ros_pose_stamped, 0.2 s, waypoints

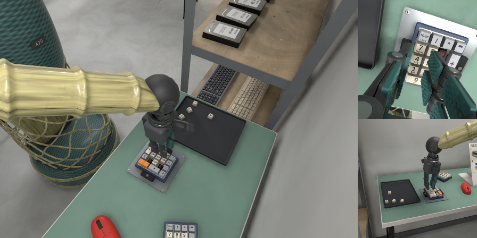R 752 -147 75, 0 0 -100, -11 -99 0, 24. Camera 905 -425 658, -21 55 -81, 92 39 3
pose: {position: {x: 0.7517, y: -0.1470, z: 0.0753}, orientation: {x: 0.999, y: -0.055, z: -0.001, w: 0.001}}
gripper: {position: 0.0240}

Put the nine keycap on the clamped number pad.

pose: {position: {x: 0.7522, y: -0.1438, z: 0.0774}, orientation: {x: 0.998, y: -0.061, z: -0.001, w: 0.001}}
